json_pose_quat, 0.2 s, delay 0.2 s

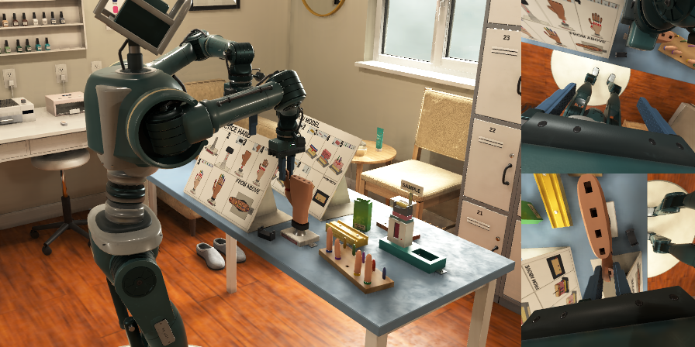R 483 56 185, 0 0 -100, -97 -25 0, 19. L 336 65 356, 0 0 -100, 21 -98 0, 110. Base. Camera -262 -1443 806, 38 86 -35, 92 -40 1
{"right": {"position": [0.483, 0.056, 0.185], "rotation": [0.000, -0.791, 0.611, 0.002], "gripper": 0.019}, "left": {"position": [0.336, 0.065, 0.356], "rotation": [0.000, 0.994, 0.107, -0.001], "gripper": 0.110}, "base": [0.000, 0.000, 0.000]}

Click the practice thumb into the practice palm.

{"right": {"position": [0.483, 0.056, 0.182], "rotation": [0.000, -0.791, 0.611, 0.001], "gripper": 0.032}}
